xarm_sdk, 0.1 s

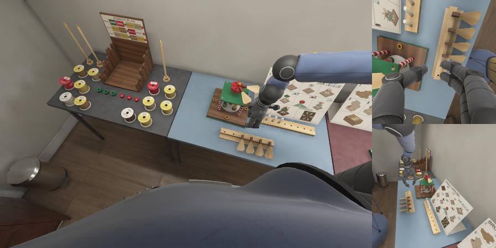R 510 -415 191, 10 -5 -99, -96 27 -11, 29, tips 0 -26 177, 15 25 178, -15 25 178. Base. Camera 120 -17 932, 48 -6 -88, -12 -99 0
arm.set_servo_cartesian([510.4, -415.0, 191.4, -173.5, -1.2, -106.2])
arm.set_gripper_position(161)
arm.move_thumb(0.0, -26.4, 176.7)
arm.move_index(15.2, 24.7, 178.2)
arm.move_middle(-15.2, 25.2, 178.1)
base.move(0.0, 0.0, 0.0)

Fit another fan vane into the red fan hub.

arm.set_servo_cartesian([498.0, -413.4, 175.3, -174.6, -3.5, -89.6])
arm.set_gripper_position(162)
arm.move_thumb(0.0, -25.9, 176.9)
arm.move_index(15.2, 25.1, 178.3)
arm.move_middle(-15.2, 24.9, 178.0)
